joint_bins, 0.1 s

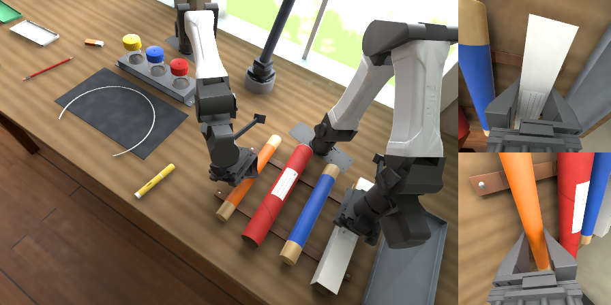R joints 56 60 42 54 70 50, 298 222 29, -8 51 -86, -17 84 52, 31. L joints -47 -1 128 53 91 -36, 186 474 26, 0 1 -100, -19 98 1, 44. Camera 620 388 646, -44 -34 -83, -69 71 8

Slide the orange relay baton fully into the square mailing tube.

127 127 130 128 127 126 92 128 127 124 134 128 128 135
